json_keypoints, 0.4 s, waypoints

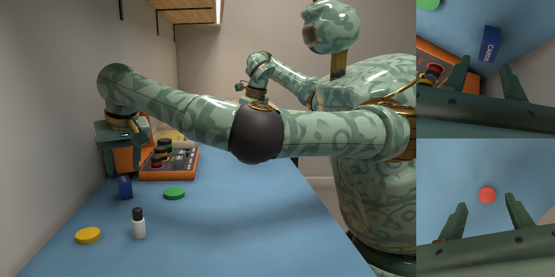R 438 -180 850, 17 -12 -98, -59 -81 -1, 60. L 737 202 853, 20 -33 -93, 86 50 0, 48. Base. Camera 467 864 1087, 10 -96 -24, -99 -10 -3
{"right": {"points": [416.8, -165.0, 967.4, 461.3, -147.3, 850.3, 414.2, -211.8, 849.9]}, "left": {"points": [713.4, 241.6, 964.4, 766.2, 219.6, 853.5, 707.4, 185.4, 853.2]}, "base": [0.0, 0.0, 0.000]}

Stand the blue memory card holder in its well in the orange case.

{"right": {"points": [416.7, -165.0, 967.4, 461.1, -147.2, 850.3, 414.0, -211.8, 849.9]}, "left": {"points": [710.8, 245.7, 930.3, 763.0, 222.5, 819.9, 706.9, 189.7, 819.4]}, "base": [0.0, 0.2, 0.000]}
